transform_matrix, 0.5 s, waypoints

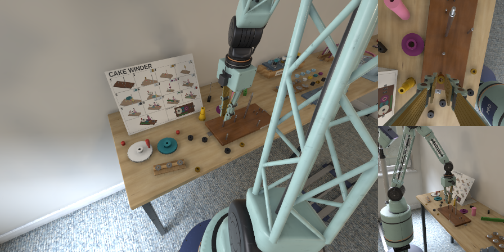R 460 -227 106, 0 0 -100, -100 0 0, 20. Base. Camera 51 174 608, 61 -31 -73, -46 -89 0
matrix: -0.001 -1.000 -0.004 0.460 -1.000 0.001 0.004 -0.227 -0.004 0.004 -1.000 0.106; gripper: 0.020
base: 0.000 0.000 0.000

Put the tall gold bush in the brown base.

matrix: -0.001 -1.000 -0.001 0.460 -1.000 0.001 0.002 -0.227 -0.002 0.001 -1.000 0.088; gripper: 0.010
